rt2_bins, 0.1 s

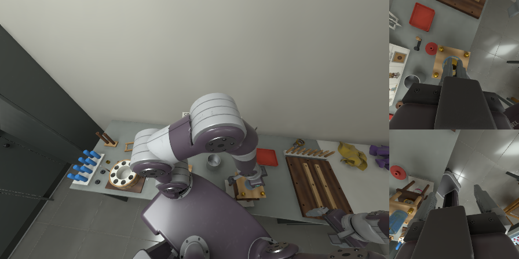R 308 -354 316, -1 1 -100, -38 -93 0, 92. L 310 -74 349, 35 -38 -85, -74 -68 0, 12. Base. Head 39 54. Camera -3 44 970, 45 36 -81, 63 -78 0

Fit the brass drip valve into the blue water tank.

0 128 128 128 128 128 128 5 129 128 128 128 128 128 188 128 128 128 128 128
